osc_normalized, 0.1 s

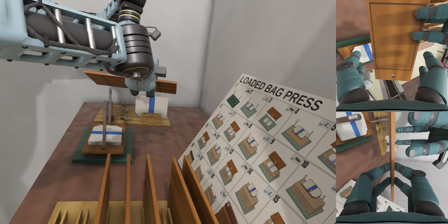R 518 -20 234, 13 93 -35, 6 35 94, 0, tips 19 -6 130, 19 8 131, -19 8 130, -19 -7 130. L 454 47 243, -4 -37 -93, -10 -92 37, 112, tips 19 72 128, 19 -71 128, -19 -71 128, -19 72 128. Base. Camera 517 -639 333, 10 96 -27, 99 -7 10

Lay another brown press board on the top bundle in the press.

[0.000, 0.000, 0.000, 0.000, 0.000, 0.000, 1.00, 0.000, 0.000, 0.000, 0.000, 0.000, 0.000, 0.000, 0.000, 0.000, 0.000, 0.000, 0.000, -0.002, -0.012, -0.023, 0.000, 0.000, 0.000, -1.00, 0.000, 0.000, 0.000, 0.000, 0.000, 0.000, 0.000, 0.000, 0.000, 0.000, 0.000, 0.000, 0.000, 0.000, 0.000]
